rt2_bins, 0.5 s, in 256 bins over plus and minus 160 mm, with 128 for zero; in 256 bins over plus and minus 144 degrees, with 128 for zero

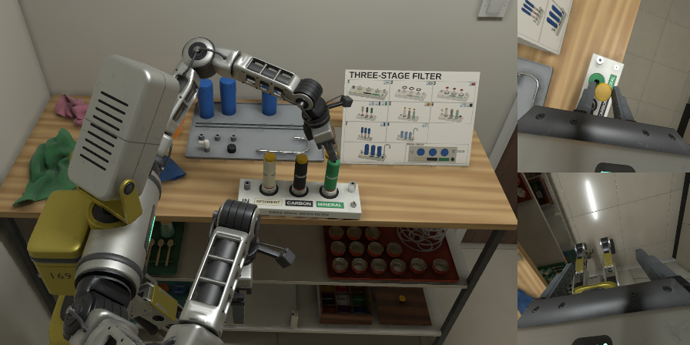R 309 -144 1112, 0 0 -100, 0 -100 0, 110. L 539 335 1055, 40 3 -92, 7 -100 0, 30. Base. Camera 343 -675 1938, 0 72 -69, 100 1 1

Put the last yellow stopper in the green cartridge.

0 128 128 128 128 128 128 0 128 127 123 128 128 128 208 128 128 128
